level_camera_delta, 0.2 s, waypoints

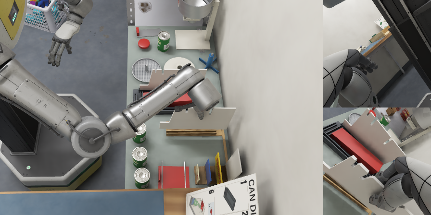R 193 1024 551, 22 95 -21, -3 22 97, 1, tips 17 41 134, 26 58 136, 7 57 135, -11 47 60. L -363 1099 848, -17 89 -41, 33 45 83, 104, tips 9 10 133, 25 -112 135, 7 -113 135, -11 -113 131. Base. Camera 1188, 4 87 49, 100 -5 0

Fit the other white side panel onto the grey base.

R487494517500499501499t502516494i498492497m499493497r500500500 L500500501m500500500r500500500 B499501500
